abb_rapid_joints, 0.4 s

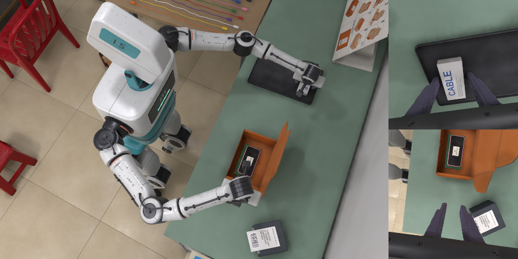R joints 94 32 -67 70 90 -111 -52, 549 -208 1088, 0 11 -99, 100 3 0, 32. L joints 81 29 -85 33 63 -86 -84, 626 469 880, 0 38 -93, -100 0 0, 70. Torso joints 372. Base. Camera 568 -503 2422, -19 33 -93, 91 42 -4
T_ROB_R: MoveAbsJ [93.7,31.8,-67.0,70.4,89.6,-110.9,-51.5], vmax, fine, tool0;
T_ROB_R: g_MoveTo 32.4;
T_ROB_L: MoveAbsJ [81.0,29.1,-85.3,33.3,63.4,-85.6,-83.5], vmax, fine, tool0;
T_ROB_L: g_MoveTo 69.7;
Set_torso [372.3];
Set_base [0.0,0.0,0.0];

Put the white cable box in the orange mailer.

T_ROB_L: MoveAbsJ [81.2,29.1,-85.3,33.5,63.3,-85.9,-83.4], vmax, fine, tool0;
T_ROB_L: g_MoveTo 37.9;
